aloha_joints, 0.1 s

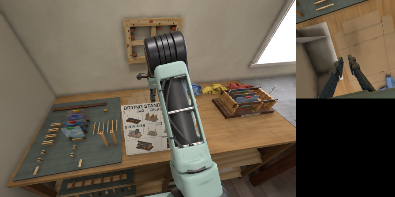R joints -10 43 -16 80 12 59 82, 610 0 186, 0 -1 -100, 100 1 0, 20. Torso joints 453. Base. Camera 3 122 746, 74 -11 -67, -15 -99 0
[-0.180, 0.746, -0.274, 1.400, 0.206, 1.025, 1.432, 0.15, 0.453, 0.000, 0.000, 0.000]

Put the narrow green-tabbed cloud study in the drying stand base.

[-0.235, 0.766, -0.271, 1.362, 0.207, 1.043, 1.496, 0.14, 0.453, 0.000, 0.000, 0.000]
